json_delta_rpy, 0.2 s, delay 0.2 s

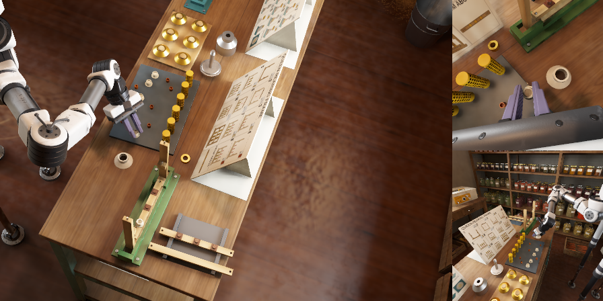R 623 66 874, 51 -26 -82, -45 -89 1, 18. Base. Camera 1015 -739 2404, -6 49 -87, 94 32 12

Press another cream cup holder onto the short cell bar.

{"arm": {"position": {"x": 11.5, "y": -29.2, "z": 4.6}, "rotation": {"roll": 0.1, "pitch": -0.1, "yaw": 3.8}, "grip": 0.08}}
